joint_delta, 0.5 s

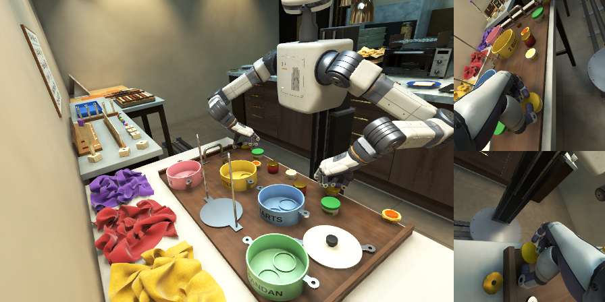R joints 58 26 -74 105 99 -94 -84, 344 -39 10, 0 0 -100, -94 34 0, 33, tips 16 14 108, 16 79 109, 6 44 74, -10 40 66, -22 39 59. L joints -45 42 50 127 90 -80 -52, 276 407 29, 1 0 -100, -65 76 -1, 2, tips 17 -34 104, 19 -60 104, 6 -43 74, -10 -40 66, -22 -39 59. Torso joints 637. Base. Camera 768 867 488, -31 -85 -43, -92 38 -10

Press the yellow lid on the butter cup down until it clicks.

R501499500499502499501499t500500501i500500500m500500500r500500500l500500499 L499501503501501494504499t501500502i500500503m500500495r500500495l501500497 T499 B500500500
